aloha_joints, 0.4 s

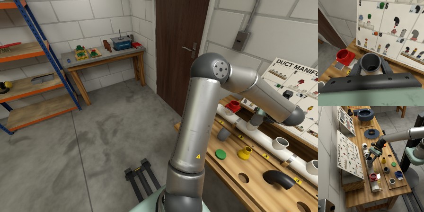R joints 40 37 -69 114 104 56 74, 108 -599 175, 41 -68 -62, -86 -51 0, 51. Torso joints 456. Base. Camera 3 106 647, 62 -39 -68, -54 -84 0
[0.701, 0.645, -1.202, 1.985, 1.808, 0.984, 1.294, 0.46, 0.456, 0.000, 0.000, 0.000]

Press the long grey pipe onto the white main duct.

[0.720, 0.668, -1.175, 2.000, 1.850, 0.987, 1.253, 0.37, 0.456, 0.000, 0.000, 0.000]
